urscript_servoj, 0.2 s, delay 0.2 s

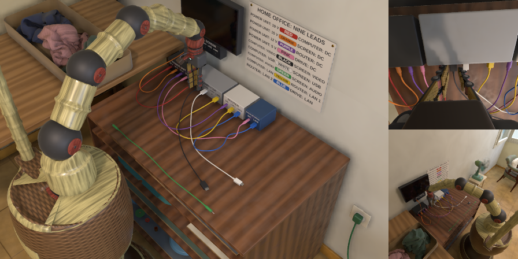R joints -14 45 25 58 0 52 15, 748 178 756, 0 0 -100, -1 -100 0, 26. Torso joints 131. Base. Camera -301 -990 2063, 46 53 -71, 73 -68 -2
servoj([-0.2423, 0.7768, 0.4406, 1.0118, -0.0017, 0.9099, 0.2536])
rq_move(205)
set_torso([0.131])
set_base([0.000, 0.000, 0.0000])

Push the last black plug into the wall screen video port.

servoj([-0.1897, 0.5936, 0.5130, 1.1875, -0.0042, 0.8408, 0.4488])
rq_move(170)
set_base([0.000, 0.000, 0.0001])
